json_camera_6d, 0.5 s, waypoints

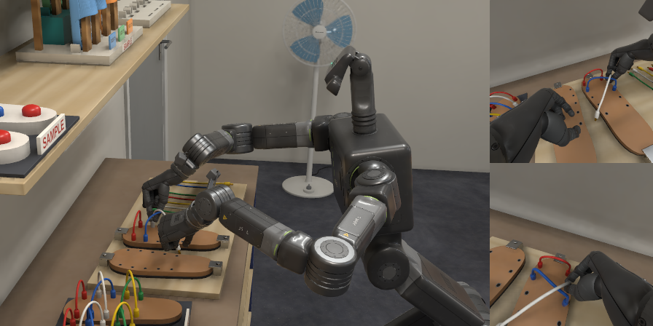R -249 146 1900, -11 99 3, -97 -11 21, 0, tips 15 40 125, 19 52 126, 6 44 68, -10 41 60, -22 40 55. L -165 196 1730, 2 65 76, 99 7 -8, 10, tips 15 -29 124, 15 -65 125, 7 -44 74, -10 -40 66, -21 -39 59. Base. Camera 911, 3 -93 -37
{"right": {"position": [-0.249, 0.146, 1.900], "rotation": [-0.211, 0.005, -0.977, -0.971, -0.115, 0.209], "gripper": 0.000, "thumb": [0.015, 0.040, 0.125], "index": [0.019, 0.052, 0.126], "middle": [0.006, 0.044, 0.068], "ring": [-0.010, 0.041, 0.060], "little": [-0.022, 0.040, 0.055]}, "left": {"position": [-0.165, 0.196, 1.730], "rotation": [0.105, -0.757, 0.645, 0.994, 0.070, -0.080], "gripper": 0.010, "thumb": [0.015, -0.029, 0.124], "index": [0.015, -0.065, 0.125], "middle": [0.007, -0.044, 0.074], "ring": [-0.010, -0.040, 0.066], "little": [-0.021, -0.039, 0.059]}, "base": [0.000, 0.000, 0.000]}

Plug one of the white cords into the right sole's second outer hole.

{"right": {"position": [-0.249, 0.149, 1.904], "rotation": [-0.215, 0.011, -0.976, -0.971, -0.112, 0.213], "gripper": 0.014, "thumb": [0.015, 0.027, 0.124], "index": [0.014, 0.068, 0.124], "middle": [0.006, 0.044, 0.074], "ring": [-0.010, 0.041, 0.063], "little": [-0.021, 0.040, 0.059]}, "left": {"position": [-0.165, 0.196, 1.731], "rotation": [0.105, -0.757, 0.645, 0.994, 0.070, -0.080], "gripper": 0.010, "thumb": [0.015, -0.029, 0.124], "index": [0.015, -0.064, 0.125], "middle": [0.006, -0.044, 0.075], "ring": [-0.010, -0.040, 0.066], "little": [-0.021, -0.039, 0.059]}, "base": [0.000, 0.000, 0.000]}
